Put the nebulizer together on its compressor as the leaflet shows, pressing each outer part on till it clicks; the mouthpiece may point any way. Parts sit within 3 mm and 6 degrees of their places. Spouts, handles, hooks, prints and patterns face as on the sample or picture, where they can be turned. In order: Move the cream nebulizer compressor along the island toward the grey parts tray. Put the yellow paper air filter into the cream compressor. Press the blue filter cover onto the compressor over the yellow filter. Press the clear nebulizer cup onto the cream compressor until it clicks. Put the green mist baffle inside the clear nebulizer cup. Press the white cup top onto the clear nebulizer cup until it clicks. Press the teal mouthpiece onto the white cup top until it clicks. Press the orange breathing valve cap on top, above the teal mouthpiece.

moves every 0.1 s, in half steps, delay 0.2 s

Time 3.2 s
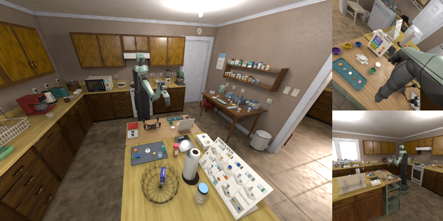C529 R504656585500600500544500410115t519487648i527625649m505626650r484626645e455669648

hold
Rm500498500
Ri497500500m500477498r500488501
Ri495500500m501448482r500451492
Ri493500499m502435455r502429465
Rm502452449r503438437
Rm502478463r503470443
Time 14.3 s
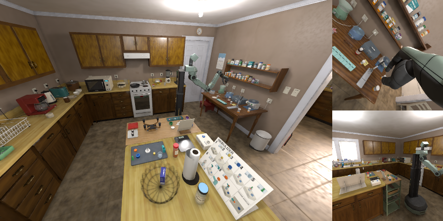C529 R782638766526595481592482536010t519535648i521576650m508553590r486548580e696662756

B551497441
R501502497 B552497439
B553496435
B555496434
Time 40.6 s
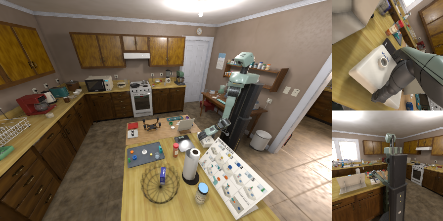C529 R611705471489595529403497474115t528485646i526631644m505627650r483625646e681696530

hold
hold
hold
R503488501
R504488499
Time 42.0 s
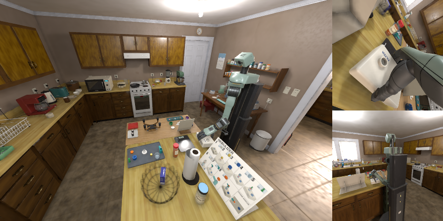C529 R607705471491595530403499474115t529485646i526633643m505628650r483626646e679696527

R419484496503496495500
R415486497501496497500
R411486498
R411486498499498503500
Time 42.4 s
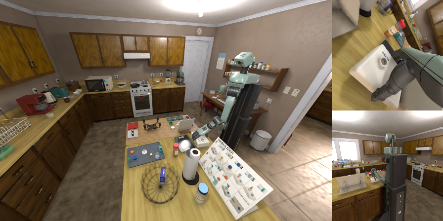C529 R592703470496595531405506470115t530485646i526633643m505629650r484627645e669695517

R413488496
R412488494499498503500
R412486494499496503500
R413486496
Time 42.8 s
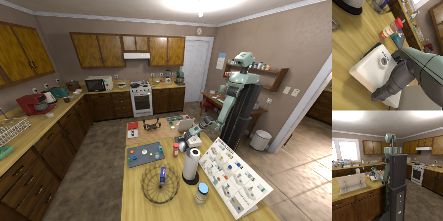C529 R571703470497595531405507469115t530485646i526633643m505629650r484627645e657692511

R413488496
R413486496499498504500
R413486496497496505500
R413486496
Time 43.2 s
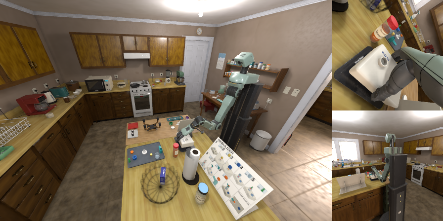C529 R549703469496595531406507467115t530485646i526633643m505629650r484627645e641685505

R413486496499498503500
R412484494
R417484494499496503500
R423486495
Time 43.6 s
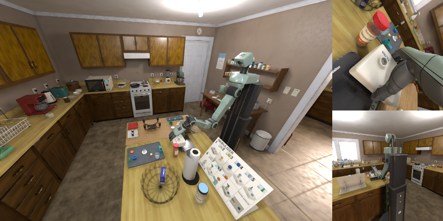C529 R531704469496595531406507466115t530485646i526633643m505629650r484627645e631679503

R440492496
R456496495497498505500
R478498496
R496494495
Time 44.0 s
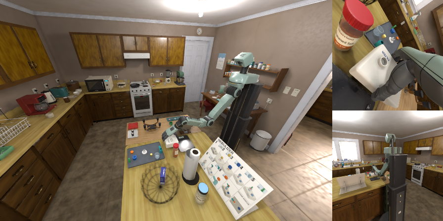C529 R512705469496595531407507464115t530485646i526633643m505629650r484627645e617669501

R505492494
R505490496
hold
hold
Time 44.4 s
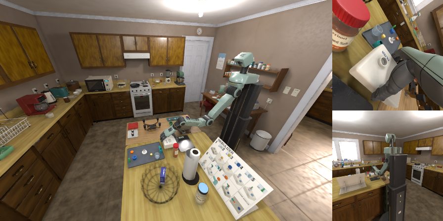C529 R510707468494595530407506463115t530485646i526633643m505629650r484627645e617669501

hold
hold
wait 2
R504484499
R504482499
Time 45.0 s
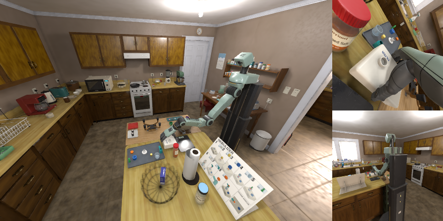C529 R510707468494595530407506463115t530485646i526633643m505629650r484627645e617669501

hold
hold
R504486501
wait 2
R504492499
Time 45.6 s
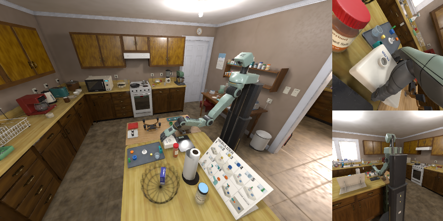C529 R510706468494595530407505463115t530485646i526633643m505629650r484627645e617669501

R503496497
R505502494
R505506494
R505508496
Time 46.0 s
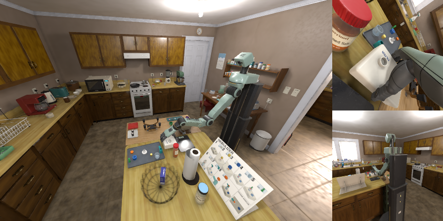C529 R510708468494595530407506463115t530485646i526633643m505629650r484627645e617669501

R503506497
R501500497
R502496499
R504492501
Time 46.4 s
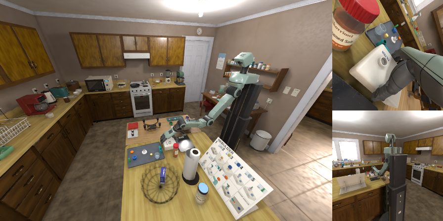C529 R511712467494595530407506463115t530485646i526633643m505629650r484627645e618669500

R504492501
hold
R503498501500500500500t497527504i500483505m500487501r500495501
Rt498506502i500495502m500496501r500499500
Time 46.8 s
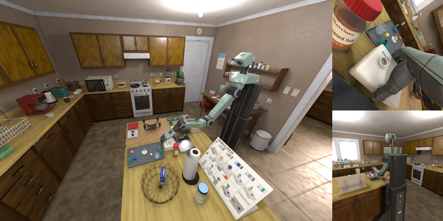C529 R511713467494595530407506463115t530485646i526633643m505629650r484627645e618670501

Rt500499500i500500501m500501500r500501500
Ri500499500
Rt500501500i500500499m500501499r500501499
Rt500501501i500500499r500501499
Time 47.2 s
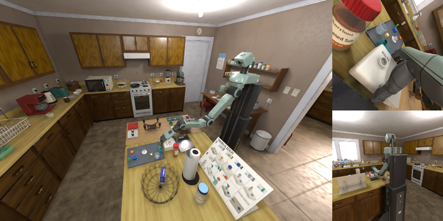C529 R510713467494595530407506463115t530482646i526635643m505630650r484628645e618669500

Rt500498500i500503498m500503498r500503498
Rt496495498i500508494m500505495r500506496
Rt494491494i501514489m500508492r500510493
Rt491488491i501514488m500509492r500509493
